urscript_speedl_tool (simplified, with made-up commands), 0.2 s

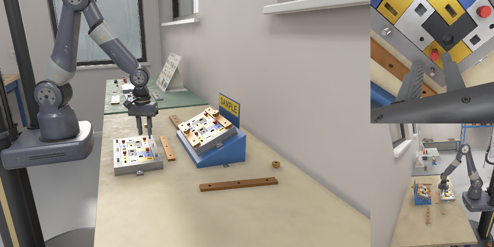R -175 387 1048, 1 100 0, -97 1 23, 29. Base. Camera 457, -1 32 95, 100 3 0

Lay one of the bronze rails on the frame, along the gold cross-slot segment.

speedl(in_tool([-0.099, -0.201, -0.045, 0.03, 0.05, -0.70]), a=5)
rq_move(120)
set_base([0.000, 0.000, 0.00])
